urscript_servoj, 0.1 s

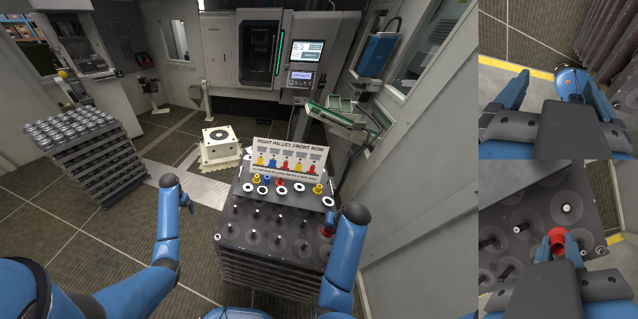R joints 22 5 121 1 -112 0, 453 -366 223, 23 -8 -97, -37 -93 -1, 24. L joints 14 18 96 0 -114 -14, 519 323 178, 0 0 -100, 0 -100 0, 94. Torso joints 782. Base. Camera 114 6 911, 74 5 -67, 7 -100 0
servoj([0.3914, 0.0854, 2.1105, 0.0167, -1.9493, 0.0016]) # right
rq_move(191) # right
servoj([0.2399, 0.3113, 1.6709, 0.0004, -1.9829, -0.2396]) # left
rq_move(0) # left
set_torso([0.782])
set_base([0.000, 0.000, 0.0000])

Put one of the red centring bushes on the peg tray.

servoj([0.4604, 0.0005, 2.1856, -0.0010, -1.9435, 0.0084]) # right
rq_move(220) # right
set_base([0.000, 0.000, 0.0002])
